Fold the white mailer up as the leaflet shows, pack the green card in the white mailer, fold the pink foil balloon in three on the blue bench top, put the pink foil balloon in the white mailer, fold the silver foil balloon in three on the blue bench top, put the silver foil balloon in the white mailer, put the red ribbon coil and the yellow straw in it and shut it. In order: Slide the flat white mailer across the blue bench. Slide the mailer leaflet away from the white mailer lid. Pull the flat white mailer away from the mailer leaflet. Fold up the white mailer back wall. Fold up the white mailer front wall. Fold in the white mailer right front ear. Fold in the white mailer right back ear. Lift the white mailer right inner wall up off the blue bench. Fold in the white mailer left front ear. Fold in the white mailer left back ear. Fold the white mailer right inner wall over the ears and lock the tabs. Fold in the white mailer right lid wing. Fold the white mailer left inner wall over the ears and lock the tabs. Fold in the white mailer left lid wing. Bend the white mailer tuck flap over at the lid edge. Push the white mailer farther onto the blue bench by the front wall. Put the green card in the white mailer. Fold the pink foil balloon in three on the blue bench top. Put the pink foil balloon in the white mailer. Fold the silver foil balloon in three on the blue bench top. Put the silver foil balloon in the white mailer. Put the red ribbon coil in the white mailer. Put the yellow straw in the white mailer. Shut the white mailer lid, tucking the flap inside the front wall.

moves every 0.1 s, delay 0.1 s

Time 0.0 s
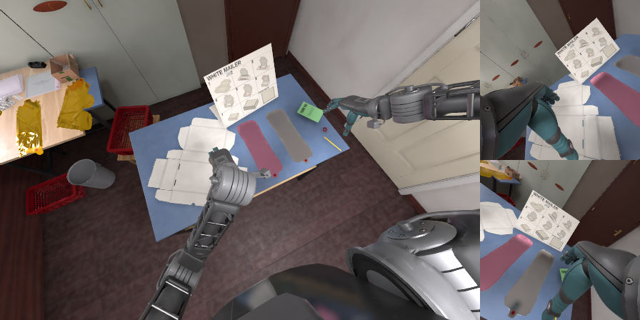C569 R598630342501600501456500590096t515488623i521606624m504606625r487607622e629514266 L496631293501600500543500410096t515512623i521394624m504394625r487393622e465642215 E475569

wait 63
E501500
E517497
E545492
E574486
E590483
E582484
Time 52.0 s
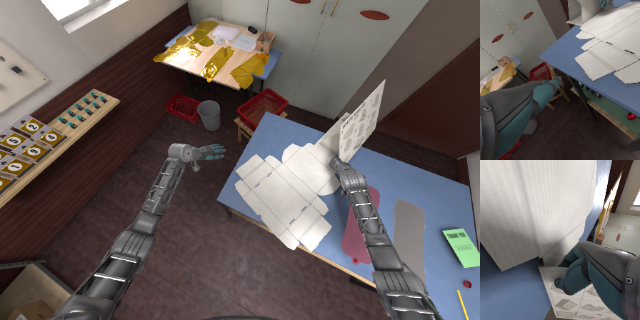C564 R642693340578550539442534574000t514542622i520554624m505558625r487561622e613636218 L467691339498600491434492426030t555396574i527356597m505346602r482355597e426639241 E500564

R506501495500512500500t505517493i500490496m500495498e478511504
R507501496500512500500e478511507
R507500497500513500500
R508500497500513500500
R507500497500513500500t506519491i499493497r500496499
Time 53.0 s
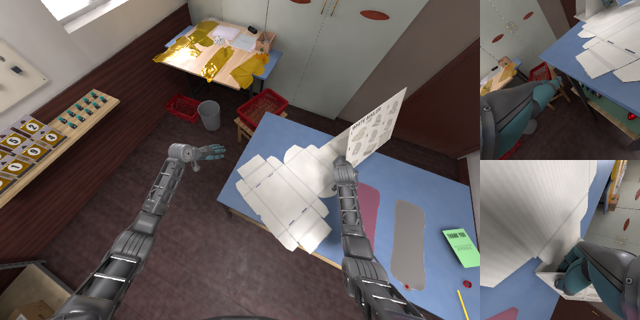C564 R648693336587550507473534590000t513540623i521552623m505558625r487563622e596643225 L467691339498600491434492426030t555396574i527356597m505346602r482355597e426639241 E500564

R501500500500501500500
Rt508520491r500496499
hold
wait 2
R502500500500505501500t509526487i499491496m500494498
R503500500500510501500t509528485i499490495m500494497
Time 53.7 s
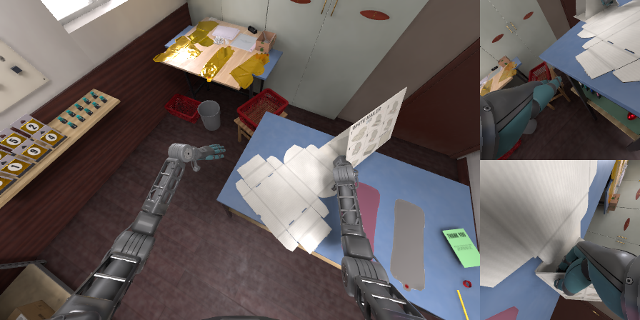C564 R648693336587549506474535590000t514540623i521552623m505558625r487563622e596643225 L467691339498600491434492426030t555396574i527356597m505346602r482355597e426639241 E500564

R503500500500513500500t510529485i499489495m500492497
R503500500501513500500
R503500500501512500500
R504500500500512500500
R504500501500513500500
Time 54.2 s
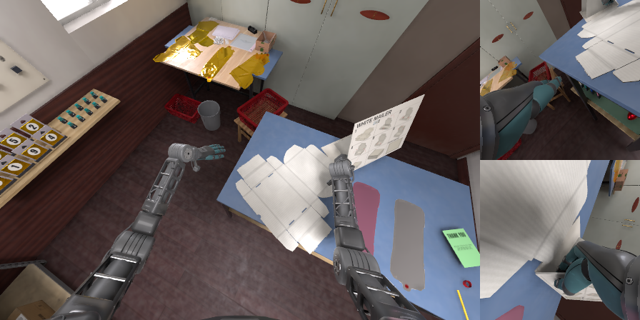C564 R650693335586550489492534594000t514541623i521551623m504558625r487563622e591642232 L467691339498600491434492426030t555396574i527356597m505346602r482355597e426639241 E500564

R504500501500513500500
R503500501500512500500
R504500500501512500500
R504500500501513500500t511529484
R504500500500512500500
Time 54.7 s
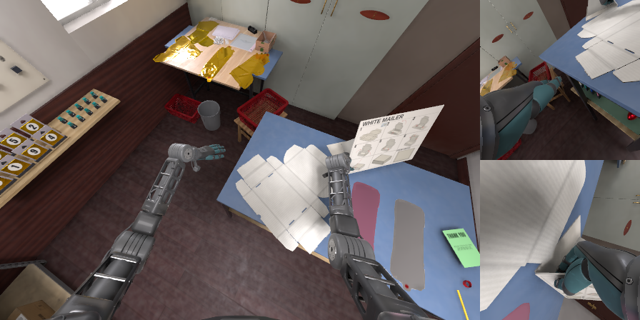C564 R652693335582550471512534593000t514541623i521551623m504558625r487563622e588639242 L467691339498600491434492426030t555396574i527356597m505346602r482355597e426639241 E500564

R502500500500507500500
R501500500501503500500
hold
hold
hold
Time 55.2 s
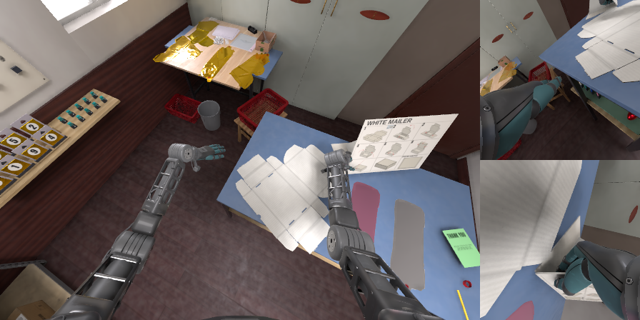C564 R653693334578550462522534591000t514541623i521552624m504558625r487563622e587636247 L467691339498600491434492426030t555396574i527356597m505346602r482355597e426639241 E500564

hold
R500501499
R500501498
Rt512529484m500492496
hold
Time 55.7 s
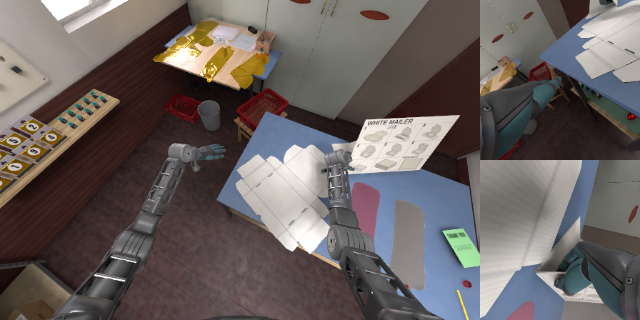C564 R653693334578550462522534591000t514541623i521552624m504558625r487563622e587636246 L467691339498600491434492426030t555396574i527356597m505346602r482355597e426639241 E500564

hold
R502501499500504500500
R503501499500508500500
R504501499500510500500
R504501498500510500500
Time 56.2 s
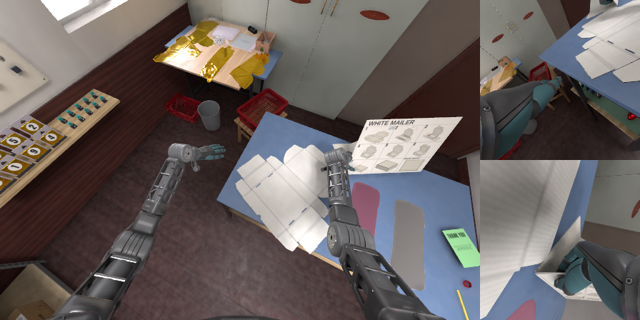C564 R653693334575550457528535589000t514541623i521551623m504558624r487563622e587635249 L467691339498600491434492426030t555396574i527356597m505346602r482355597e426639241 E500564

R505501498501510500500
R504501498501510500500
R504501498500510500500
R505501498500510500500
R505501498501510500500
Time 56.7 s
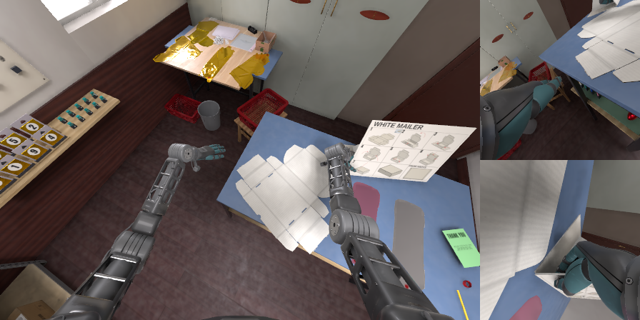C564 R655693333567550445542535584000t514540623i521551623m504558624r487563622e588628257 L467691339498600491434492426030t555396574i527356597m505346602r482355597e426639241 E500564

R505501498501509500500
R503501498501506499500t513531483i499490496m500492497r500497499
hold
R500500499500502500500
hold
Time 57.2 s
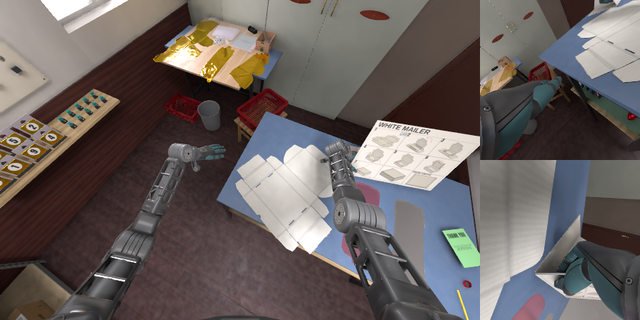C564 R656693332562550439550534579000t514541623i520551624m504558625r487563622e589621264 L467691339498600491434492426030t555396574i527356597m505346602r482355597e426639241 E500564

hold
Rt511523489i500492496m500494497r500497500
Rt504508497i500497499m500498499r500499500
Rt500499500i500501500m500501500r500501500
Rt500497500i500503500m500503500r500503500
Rt501496500i500505500m500506500r500505500
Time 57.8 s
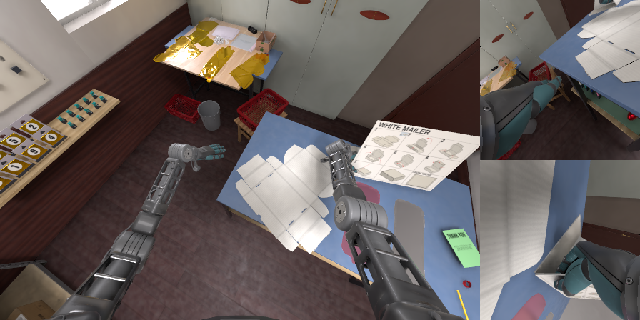C564 R656693332561550439551535579002t513538623i520552624m504559625r487564622e590620265 L467691339498600491434492426030t555396574i527356597m505346602r482355597e426639241 E500564

R500500499t501482500i500520501m500515500r501511499
Rt501480501i500520502m500515501r500513499
R500500500t501485501i500516501m500510501r500507499
Rr500502500
hold
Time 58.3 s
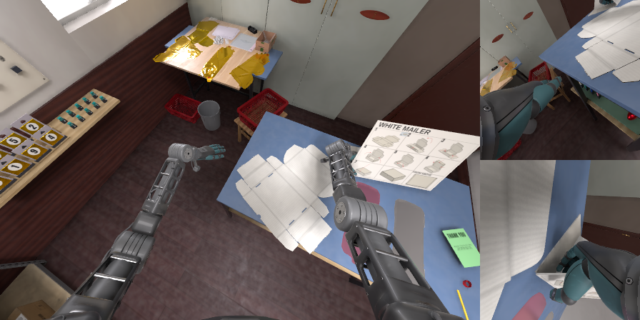C564 R656693332561550438551534579040t515519624i521574625m504575625r487577621e590620265 L467691339498600491434492426030t555396574i527356597m505346602r482355597e426639241 E500564

hold
hold
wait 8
R498500501501499500500
R490496503502496500500
R480491504503493501500
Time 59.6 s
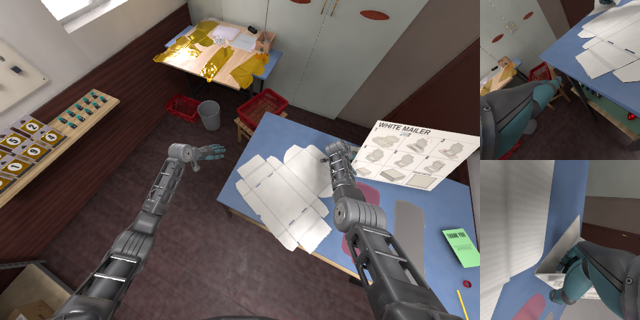C564 R656693332562550440550534580041t515519624i521575625m504575626r487576622e589621264 L467691339498600491434492426030t555396574i527356597m505346602r482355597e426639241 E500564

R474489504503491501500
R474488505503491500500
R476488506504491501500
R476489504504491502500t500495500i500506500m500505500r500505500e496515478
R475492497502490506500t500483500i500517500m500517500r500515500e503515475
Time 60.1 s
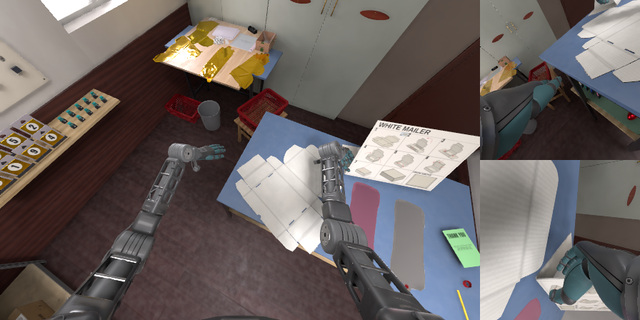C564 R642687336570555454536529589041t515518624i521575625m504575626r487576622e582635251 L467691339498600491434492426030t555396574i527356597m505346602r482355597e426639241 E500564

R475495492501490510500t500475501i500528500m501524501r500524500e507515472
R475497488500490513500t500477499i500524499m501523500r500525500e512513470
R474497486500489514500t500484498m500517499e511510471
R474498486500489514500i500504499
R474498486500489514500m500504499
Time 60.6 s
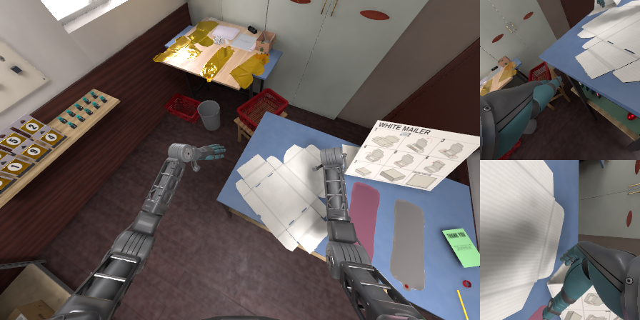C564 R628685331565569469511532594096t515490624i521605625m504604626r487606622e586642236 L467691339498600491434492426030t555396574i527356597m505346602r482355597e426639241 E500564

R474498486500490514500
R475498486500490514500e506505480
R475498486500489515500r500501500e514502480
R476498486500489515500e510502482
R475498486499489514500
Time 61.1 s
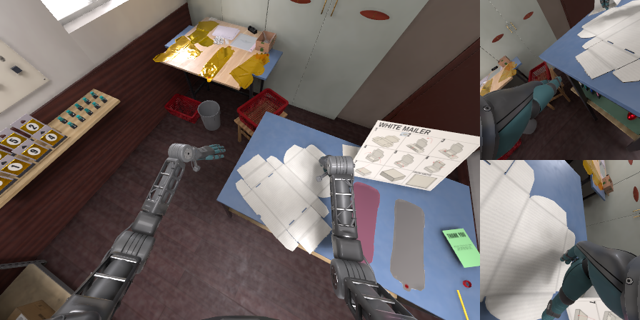C564 R613684324550585481483531593096t515488623i521604625m504606625r487607622e589645224 L467691339498600491434492426030t555396574i527356597m505346602r482355597e426639241 E500564

R474499486499489514500
R475499487500490514500
R476499486500490515500
R475499486500489515500
R475499487500489514500
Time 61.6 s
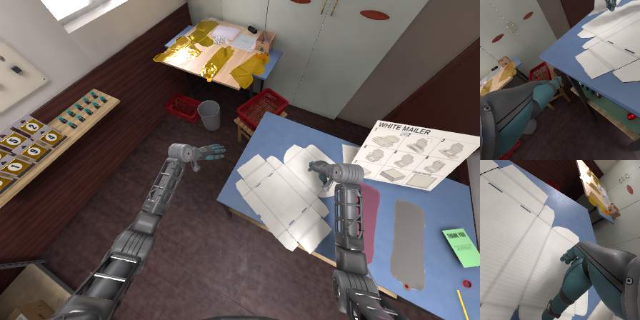C564 R599684317529595488457524587096t515488623i521604625m504606625r487607622e589647216 L467691339498600491434492426030t555396574i527356597m505346602r482355597e426639241 E500564

R475499487500489514500
R475499487499489514500
R475499487499489514500
R477499488500490513500
R486499493500494509500e503500495
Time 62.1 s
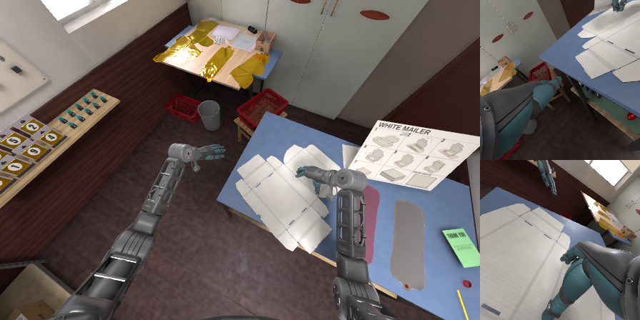C564 R584684310506599491435510575096t515488623i521604625m504606625r487607622e588647211 L467691339498600491434492426030t555396574i527356597m505346602r482355597e426639241 E500564

R495500497
R500500500
hold
hold
hold
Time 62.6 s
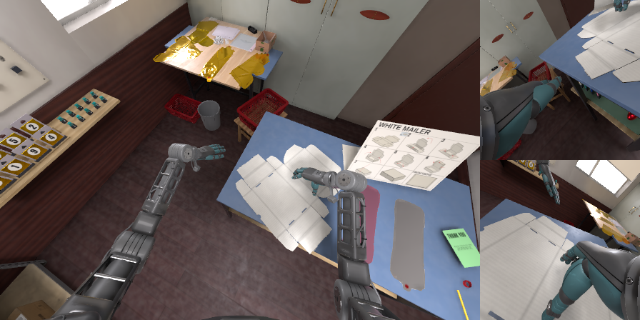C564 R582683308501600491432507573096t515488623i521604625m504606625r487607622e589647210 L467691339498600491434492426030t555396574i527356597m505346602r482355597e426639241 E500564

hold
R500500501
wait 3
Rt505503501i501504499
Rt532522502i502509496m500508499r500503499
Rt556552490i503524487m500522495r499512496
Rt555579470i504530480m500536486r497527486
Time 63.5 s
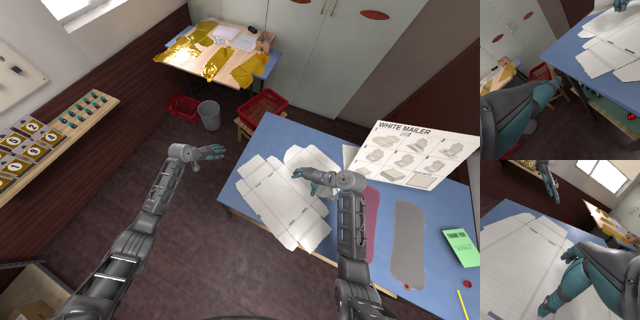C564 R582683309501600491432507573096t534498625i522610622m504611625r487609621e589647210 L467691339498600491434492426030t555396574i527356597m505346602r482355597e426639241 E500564

Rt520590454i504527478m500532484r496531480
Rt486570459m500520487r497520485
Rm500512489r498509492
Ri501506493m500508492r499506494
Ri501504495m500505495r499505495
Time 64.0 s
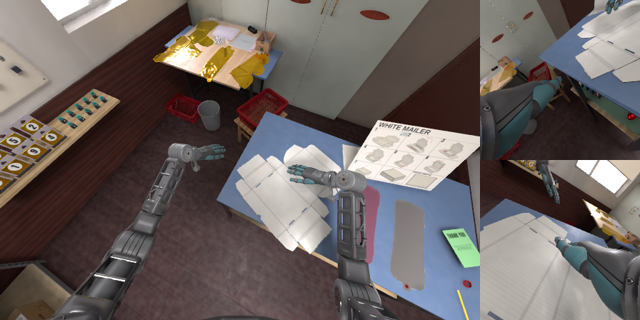C564 R582683309501600491432507573029t560601576i526639603m504650605r483641602e589647210 L467691339498600491434492426030t555396574i527356597m505346602r482355597e426639241 E500564

Rt497502499 B500500496
Ri501503496r500501498 B500500485
Ri500503496r500500499 B500500470
B500500456
B500500444
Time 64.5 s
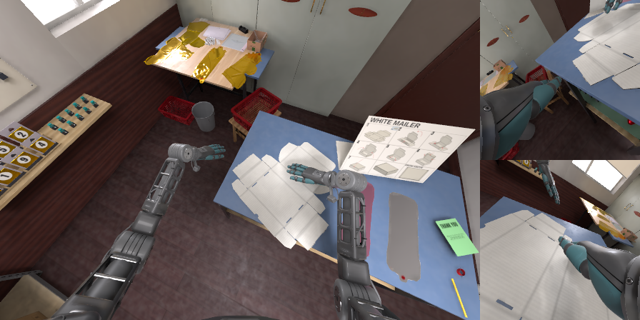C564 R582683309501600491432507573028t555604574i526640601m504653602r483645597e589647211 L467691339498600491434492426030t555396574i527356597m505346602r482355597e425639239 E500564

B500500434
B500500429
B500500428
B500500431
B500500438
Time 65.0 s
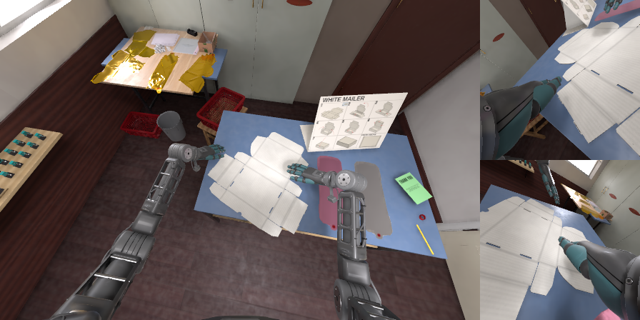C564 R582683309501600491432507573028t555604574i526640601m504653602r483645597e588647212 L467691339498600491434492426030t555396574i527356597m505346602r482355597e425639239 E500564

B500500448
B500500460
B500500475
hold
hold
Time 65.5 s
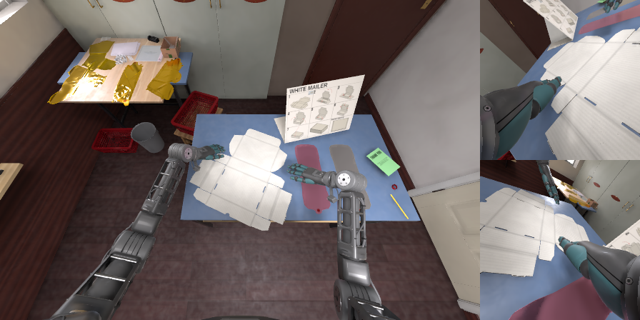C564 R582683309501600491432507573028t555604574i526640601m504653602r483645597e589647210 L467691339498600491434492426030t555396574i527356597m505346602r482355597e426639241 E500564

R499503500 L500501501 B500500500
R501516497 L504508508
R502529494 L508515514501500499500
R501533494 L507517512
R499531496 L503517505
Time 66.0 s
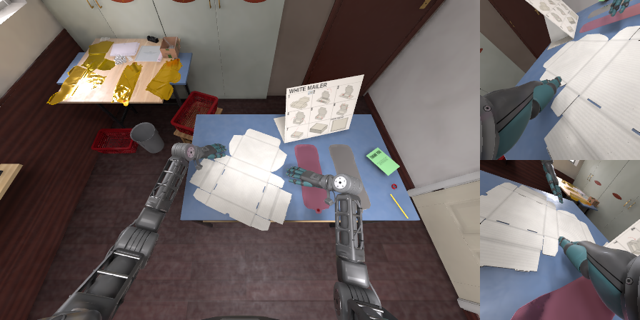C564 R582692307501600491432507573028t555604574i526640601m504653602r483645597e588647208 L469695343499600491434493425030t555396574i527356597m505346602r482355597e428638244 E500564

R498527499e502500497 L503516501e501498504
R498521500e508498498 L502515500e496497504
R499512501e508498499 L500510500e496497503
hold
hold
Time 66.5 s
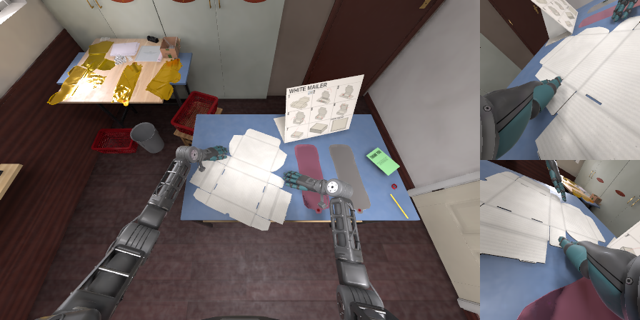C564 R582703307501600491432507573028t555604574i526640601m504653602r483645597e590647207 L470702343499600491434493425030t555396574i527356597m505346602r482355597e429636246 E500564

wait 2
R499500499 L501500499
R494501499 L504501495
R488502500 L507502491
R486503500 L509503489
R486503500 L509503489
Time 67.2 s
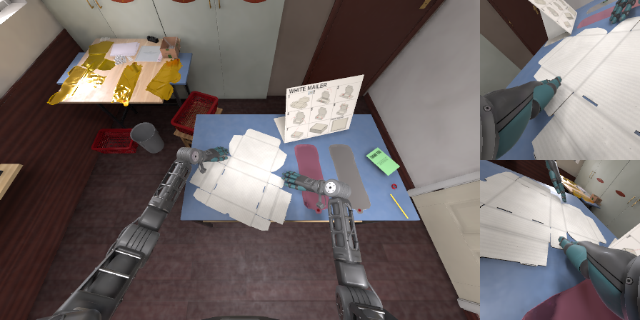C564 R579703307501600491432507573028t555604574i526640601m504653602r483645597e589647206 L472703341499600492434493425030t555396574i527356597m505346602r482355597e429637245 E500564

R486503499 L509503489
R486502499i501503496 L507504488
R488501498m501499501 L501503486m501500500
R492501497i501503495 L493502483499500500500m502501501
R493501496i501503495 L487501480
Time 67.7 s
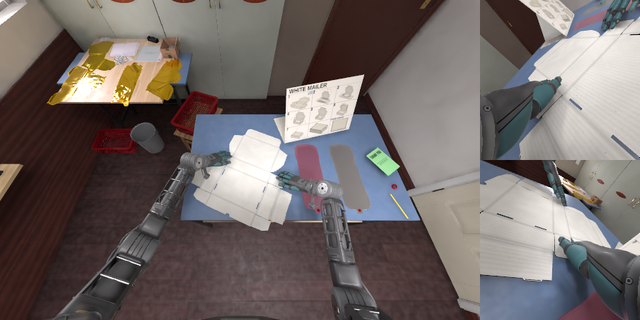C564 R572704306500600492433506574029t555604574i526641600m504654601r483645597e586648206 L475704335499600492434494425031t555396574i527356597m503345600r482355597e428640239 E500564

R491501496i501503495m501498502 L483501478
R489501496i501503494 L481501475m501503504
R489501496i501503494 L481501472m501504504
R488501495 L481501470
R487501495i500502498m501498502 L481501469m500504504
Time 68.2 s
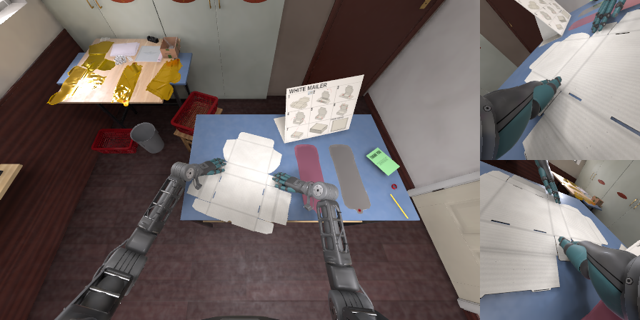C564 R567704305500600492433506574029t555604574i527643598m504654601r483645597e584648204 L467704323500600492434494425031t555396574i527356597m505345600r482355597e419642227 E500564

R486501495 L481502469m500504504
R486501495i500502498m501498503 L482502470m500504504
R487501495i500501498m501497503 L483501471m500504505
R487501495m501498503 L485501473
R489501496m501497503 L488501478m499504505
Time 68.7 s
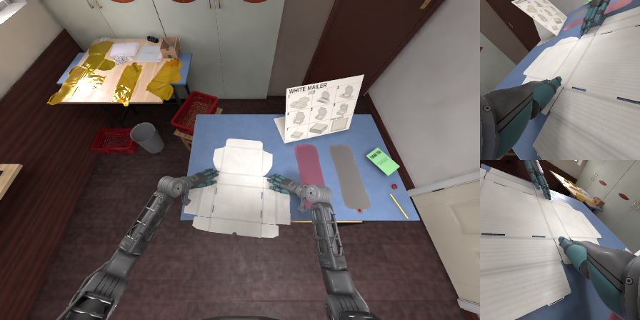C564 R560704302501600492432506573030t555604574i527644596m504654601r483645597e581649201 L458704307500600492434494425030t555396574i527356597m505346601r482355597e409641211 E500564

R492501496i500501498 L491502482
R496501498i500501498 L495502489
Ri500502497
Rm502497503
Ri500502497m502497504 Lm501504505
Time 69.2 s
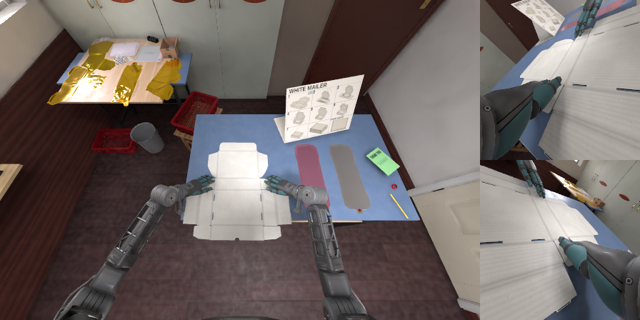C564 R557704301500600492433506574029t555604574i526642599m504653602r483645597e580649200 L454704300500600492434494425030t555396574i527356597m504346601r482355597e405639204 E500564

Ri500500499
R501501496 L500502496
R502501493i500502497 L502501493
R503502490 L503502491m501504504
R504502491m500498502 L503502492
R504502494i501503495 L502502495
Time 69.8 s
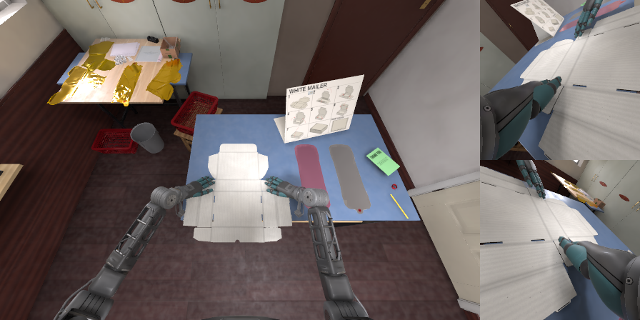C564 R557704299500600492432506574028t555604574i526641600m505653602r483645597e580649198 L455704297500600492434494425030t555396574i527356597m503346602r482355597e405639203 E500564

Ri501504495 Lm502504504
Ri501504494
R501501499
R501500499i500502497 L500501499
R503494500e510499501 L498495500m502504505
R505489501i500502498m499496504e519497502 L496490501
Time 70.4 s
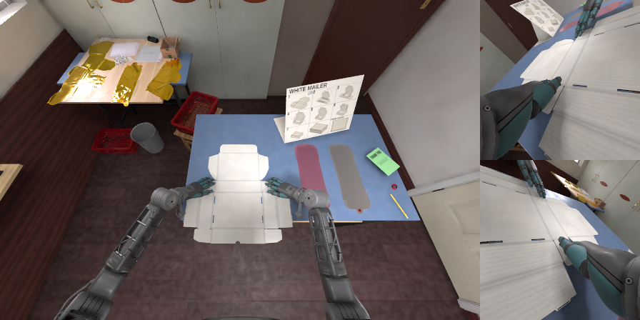C564 R558703298500600492432506573029t555604574i527642599m505654602r483645597e581648197 L455703297500600492434494425030t555396574i527356597m504347602r482355597e405639202 E500564

R504490502i500503496m499498502e515497502 L497491502
Ri500502497m499502498 Lm500498498
Ri500502497m500503497 Lm499496496
Ri500502498
Lm499498498
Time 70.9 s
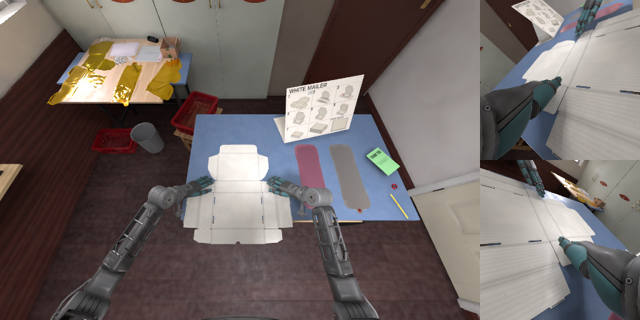C564 R559700298501600491432507573029t555604574i526642599m504653603r483645597e586648198 L454701297499600491434493425030t555396574i527356597m505347603r482355597e403638203 E500564

R500495500e500495499 L501495500m499499498e500495500
R500487500i500501498e500487499 L500487500m500498497e500487500
R500479500e500480499 L500479500e500480500
R500476500i500499500e500478500 L500476500m500499498e500478500
R500477500i500499501e500478500 L500477500e500478500
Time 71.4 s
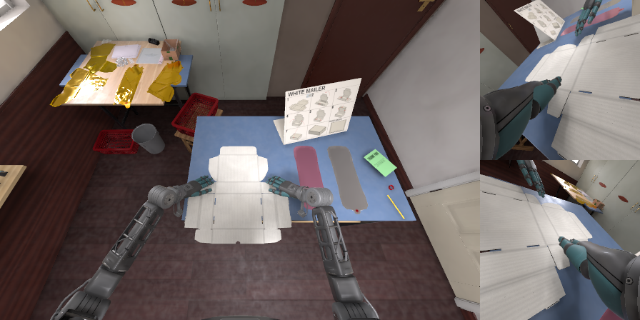C564 R559700298501600491432507573030t555604574i527645595m504653602r483645597e586649198 L454700297500600491434493425030t555396574i527356597m505347603r482355597e403640203 E500564

R500482500e500479500 L499482500e501479500
R500490500e500485500 L500490500e501486500
R500497500
hold
hold
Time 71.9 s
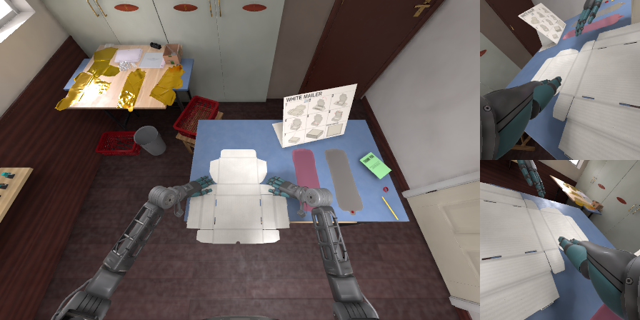C564 R559701298501600491432507573030t555604574i527644596m504653602r483645597e586647198 L454701297500600491434493425029t555396574i527356597m504349606r482355597e404639203 E500564

hold
hold
Le507504497
Le518510492
Le526513490
Le529513490
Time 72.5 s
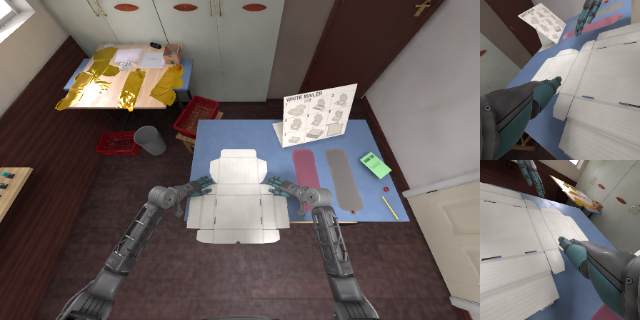C564 R559700298501600491432507573030t555604574i527644596m504653602r483645597e586648198 L454701297500600491434493425029t555396574i527356597m504349606r482355597e407640201 E500564

Le530512491
Le529510493
L500500499
Le508502498
hold
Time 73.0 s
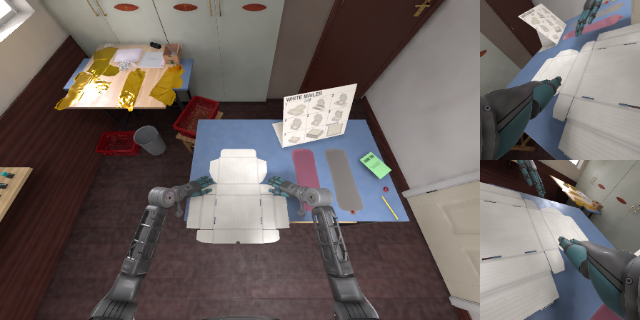C564 R559700298501600491432507573030t555604574i527644596m504653602r483645597e586647198 L454701297500600491434493425029t555396574i527356597m504349606r482355597e421646197 E500564

hold
hold
R504505506502497502500 L507504482501503499500
R508510512504494505500 L514508463503506499500
R511512513505492506500 L517511452503508498500
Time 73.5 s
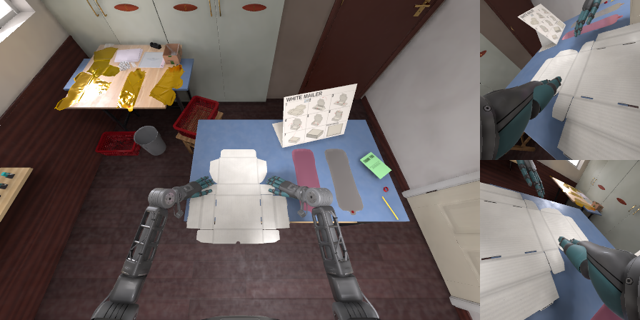C564 R560701299500600492431506572030t555604574i527644596m504653602r483645597e587647198 L455701295500600492433494426029t555396574i527356597m504349606r482355597e421646195 E500564

R511512514506492506500 L517510453503508498500
R509512516506492506500 L516510456503507498500e498488462
R509512516505492506500 L517510455503507498500e499486464
R510512514505492506500 L517510454503508497500e497484466
R510512515506492506500 L516510455503508498500
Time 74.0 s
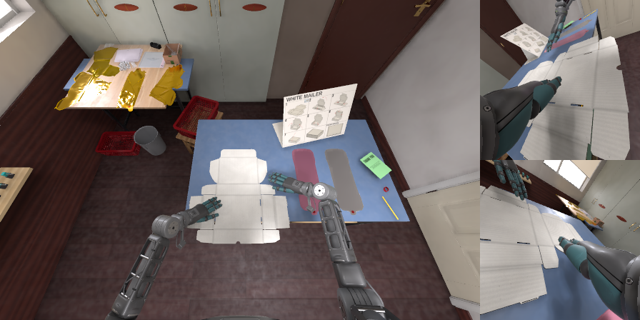C564 R565708308489599501421491561030t555604574i527644596m504653602r483645597e591647207 L464706270503600498423501436029t555396574i527356597m504349606r482355597e420639174 E500564

R509513515505492505500 L516510455503507498500
R510512515505492505500 L516510455503507498500
R510512515505492506500 L517511455503508497500
R510512515505493506500 L516511457503507497500e493483482
R509512515505492505500 L511516467502505498500
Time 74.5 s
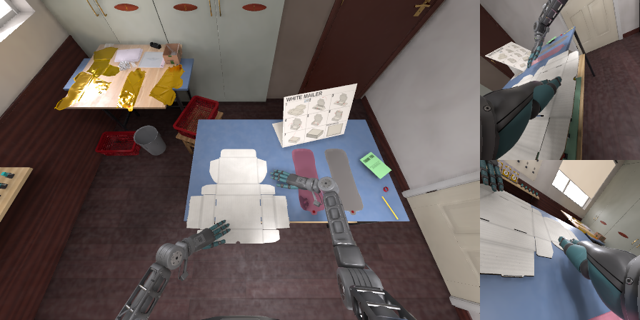C564 R570714316478597508415477547030t555604574i527644596m504653602r483645597e593645220 L474712246507600504415508447029t555396574i527356597m504349606r482355597e416629159 E500564

R509513514505492505500 L507521479501503499500
R507512514505493505500 L503521491500502500500
R504512511504495504500 L501519498500501500500
R499512506502497502500 L500517500
R495511502 L500515500
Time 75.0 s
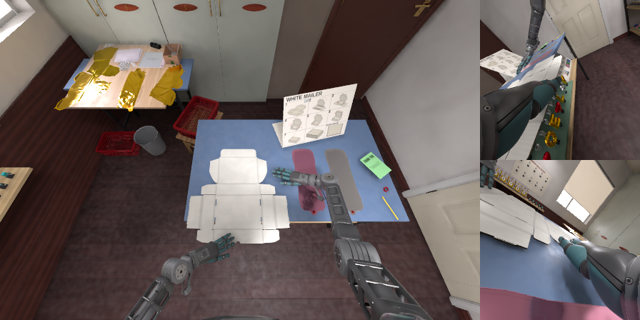C564 R574721323467594513413465534030t555604574i527644597m504653602r483645597e592639239 L478721236509599505413511452029t555396574i527356597m504348605r482355597e414628158 E500564

R496507500 L500509499
R499503499 Lm501497496
hold
Lm501497495
hold
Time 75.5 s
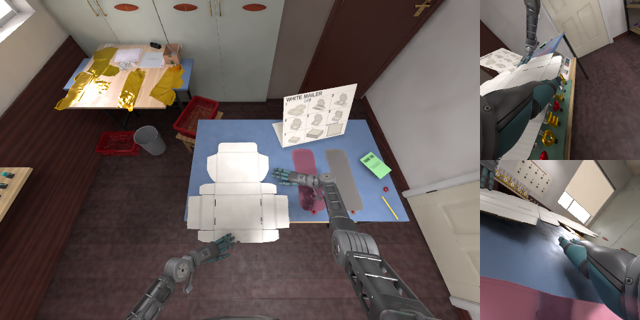C564 R572724324466593513413464533030t555604574i527644596m504653602r483645597e590637244 L478725236509599506413511452029t555396574i527356597m504348604r482355597e414629160 E500564

R497500500 Lm500497495
R480499500 L500501500m500498495
R462498499 Lm500497494
R456498500500497501500 Lm500497493
R461497503501495503500 Lm500500499r500501501
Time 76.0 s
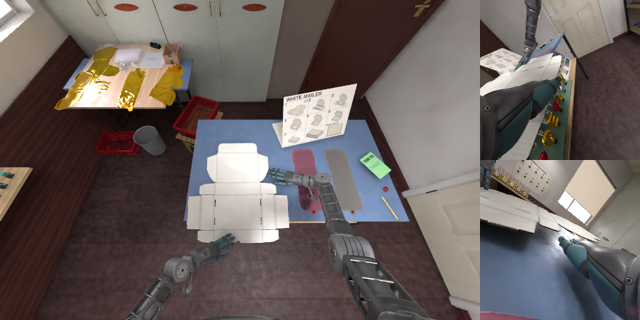C564 R564723324467593513413464533030t555604574i527644597m504653602r483645597e587640240 L478725236509599506413511452030t555396574i527356597m505345600r482354596e414629160 E500564

R473495509502492505500 Lm500501502
R481496510502489506500t502500500 Lm500503505r500502502
R488495508501490505500t501500500 L500495502m500501503r500501502
R494496504 L500486503m500502503r500501502
Rt499500500 L502483510501498499500m500501502r500500501e504499495
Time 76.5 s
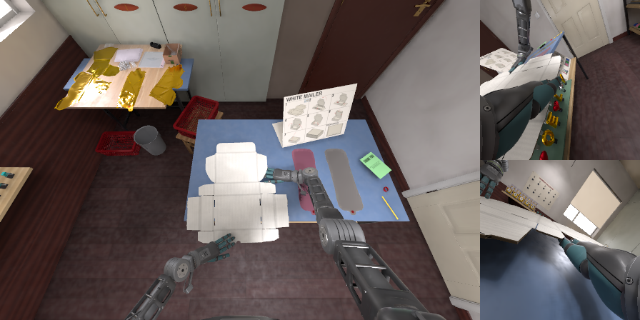C564 R550721327458590509412457519030t557604574i527643597m504653602r483645597e581633254 L477725236509599506413511453030t555396574i527356597m505346600r483355598e414629160 E500564

R500501497500500500500 L505486521502496497500m500501501r500500499e508506503
L508490536503494495500e509512512
L509493546504492493500e510516518
L509496547505491492500r500501500e511518521
L509499544505492493500r500501500e511517522
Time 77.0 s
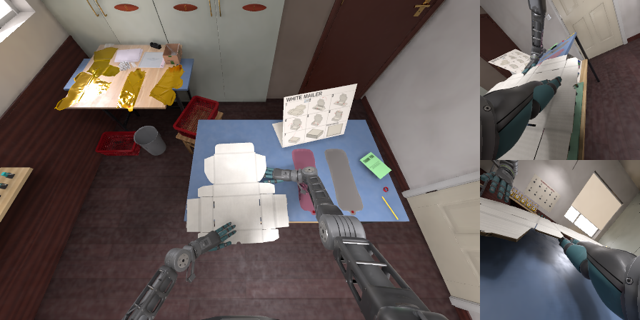C564 R549721327457590509412456518030t556604574i527643597m504653602r483645597e581632255 L480718250515598511418518446030t555396574i527356597m505347602r483358601e417633163 E500564

L507509532504494495500r499497496e508514521
L503522516r499495494e503510518
L499528502
Rt502500500 L496527497
Ri502501499 L496527496m500501502r499503504
